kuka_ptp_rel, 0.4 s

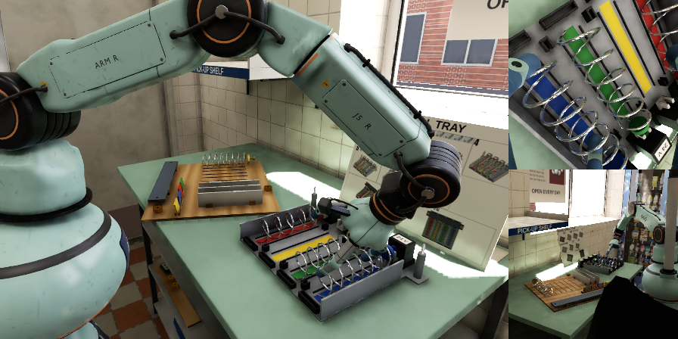R joints 44 61 68 27 78 -83, 437 -297 84, -3 58 -81, 91 36 22, 125, tips 0 -62 148, 69 40 146, -60 37 146. Torso joints 313. Base. Camera 8 -653 451, 52 78 -35, 83 -56 0

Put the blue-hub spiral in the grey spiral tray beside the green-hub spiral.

PTP_REL {A1 -0.12, A2 1.03, A3 -0.55, A4 0.10, A5 -0.47, A6 -0.14}
GRIP(110.6)
